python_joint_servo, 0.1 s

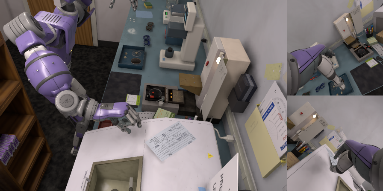R joints 14 127 -44 77 69 41 47, 482 -639 299, 63 -16 -76, 77 20 60, 15, tips 15 26 125, 15 68 126, 6 44 74, -10 40 66. L joints 158 21 -79 106 -77 102 -93, 355 -16 444, 0 0 -100, -100 0 0, 96, tips 15 12 123, 21 -106 124, 4 -106 125, -13 -107 122. Torso joints 471. Camera 504 -1070 869, 0 72 -70, 99 8 8
right.servo_j([0.236, 2.217, -0.760, 1.338, 1.199, 0.723, 0.821])
right.gripper.move(0.015)
right.move_thumb(0.015, 0.026, 0.125)
right.move_index(0.015, 0.068, 0.126)
right.move_middle(0.006, 0.044, 0.074)
right.move_ring(-0.010, 0.040, 0.066)
left.servo_j([2.750, 0.368, -1.371, 1.849, -1.350, 1.773, -1.622])
left.gripper.move(0.096)
left.move_thumb(0.015, 0.012, 0.123)
left.move_index(0.021, -0.106, 0.124)
left.move_middle(0.004, -0.106, 0.125)
left.move_ring(-0.013, -0.107, 0.122)
torso.move(0.471)

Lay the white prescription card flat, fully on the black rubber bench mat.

right.servo_j([0.118, 2.245, -0.741, 1.256, 1.244, 0.664, 1.126])
right.move_ring(-0.010, 0.040, 0.065)
left.servo_j([2.750, 0.368, -1.370, 1.849, -1.349, 1.774, -1.621])
